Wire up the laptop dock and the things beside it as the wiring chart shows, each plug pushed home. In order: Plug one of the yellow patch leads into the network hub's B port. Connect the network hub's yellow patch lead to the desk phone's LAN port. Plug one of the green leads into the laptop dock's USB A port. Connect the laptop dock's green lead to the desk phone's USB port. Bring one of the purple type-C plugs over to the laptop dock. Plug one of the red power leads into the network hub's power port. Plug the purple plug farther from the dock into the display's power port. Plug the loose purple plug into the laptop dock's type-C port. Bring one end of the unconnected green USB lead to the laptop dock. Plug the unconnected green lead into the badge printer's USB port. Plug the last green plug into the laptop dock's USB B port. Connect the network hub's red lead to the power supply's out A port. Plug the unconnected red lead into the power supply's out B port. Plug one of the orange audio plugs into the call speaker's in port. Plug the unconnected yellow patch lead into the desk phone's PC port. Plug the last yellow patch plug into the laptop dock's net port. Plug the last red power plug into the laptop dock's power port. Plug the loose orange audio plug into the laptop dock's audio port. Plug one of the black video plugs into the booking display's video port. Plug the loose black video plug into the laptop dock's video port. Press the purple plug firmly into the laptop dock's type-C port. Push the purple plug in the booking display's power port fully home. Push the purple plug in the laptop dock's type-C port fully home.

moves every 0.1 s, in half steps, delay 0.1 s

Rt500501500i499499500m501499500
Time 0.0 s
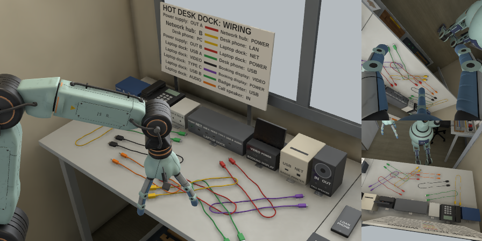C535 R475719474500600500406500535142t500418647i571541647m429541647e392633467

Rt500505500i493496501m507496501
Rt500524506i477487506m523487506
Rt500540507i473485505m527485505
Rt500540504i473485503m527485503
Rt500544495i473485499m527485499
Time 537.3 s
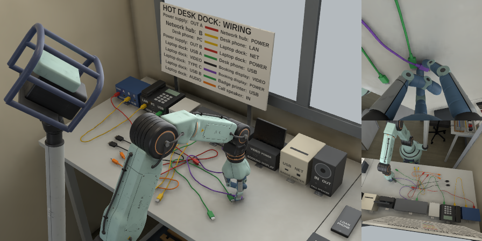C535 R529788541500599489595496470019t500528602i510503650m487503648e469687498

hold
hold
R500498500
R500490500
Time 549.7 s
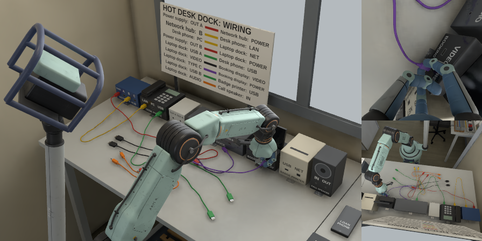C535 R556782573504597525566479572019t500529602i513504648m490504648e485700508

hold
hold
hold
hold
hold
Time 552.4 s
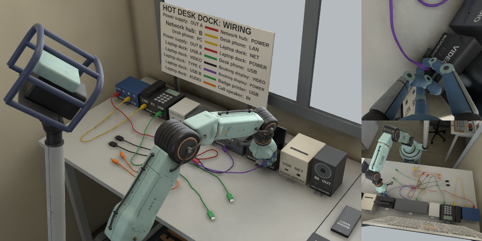C535 R557782573507595529563473573018t500528602i514502648m491501647e484699507

hold
R506500503500496500500
hold
R505502504
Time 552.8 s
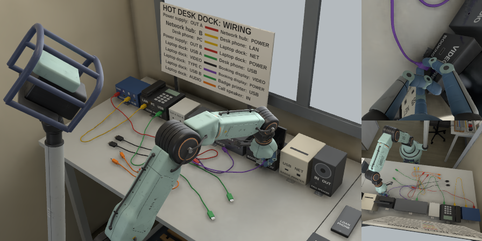C535 R557782573506596529562474574018t500529602i514502648m492500647e485699507

R504502507502502499500
R504502507502504499500
R504502507502504499500
R506502506500504500500
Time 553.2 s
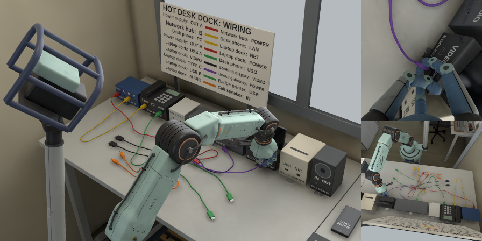C535 R557782574507595529563473573018t500528602i515501648m492499646e485700507

R506500506499504498500
hold
R505500504502498499500
R506502503500496500500
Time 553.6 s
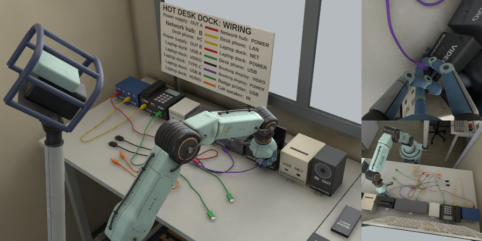C535 R557782574508596529564473572018t500529602i515501648m492498646e485700507

R506502503500496500500
hold
hold
R505502504502502499500
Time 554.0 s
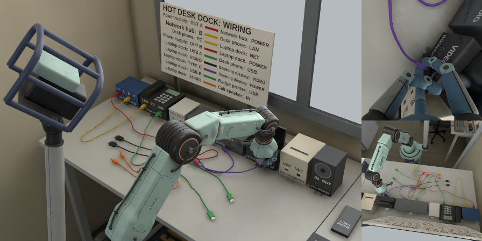C535 R557782574506596529562474574018t500529602i515501648m493498646e485700507

hold
hold
hold
R506502503499498498500
R508502502499496498500
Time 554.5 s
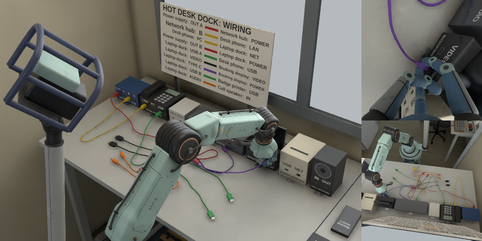C535 R557782574507595529562473573018t500528602i515501648m493498646e485700507

R508500502500496500500
R508500502502496499500
hold
hold
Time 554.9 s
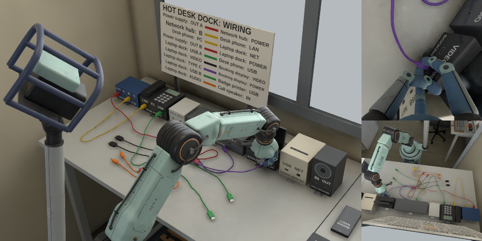C535 R558782574506595529560473576018t500529602i516500648m493498645e486700507

hold
hold
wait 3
R507502505500498500500
R507502505502494499500
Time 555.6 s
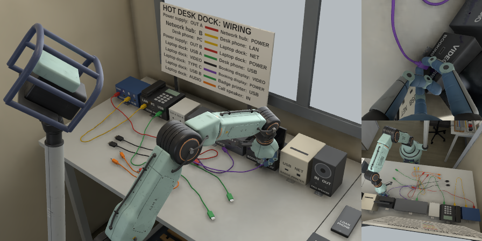C535 R558782574506595529559473576018t500529602i516500648m493498645e486700507

R507502505502492499500
R507500505501494497500
R507500505502502496500
R506500506503508498500
